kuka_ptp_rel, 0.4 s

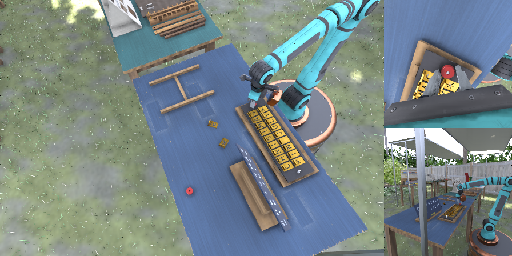R joints 4 -21 124 0 76 -119, 440 -29 902, 1 0 -100, -91 -42 0, 36. Base. Camera 1034 403 1918, -22 -44 -87, -80 59 -10

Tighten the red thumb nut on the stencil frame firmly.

PTP_REL {A1 0.06, A2 0.11, A3 0.01, A4 0.04, A5 -0.02, A6 -35.44}
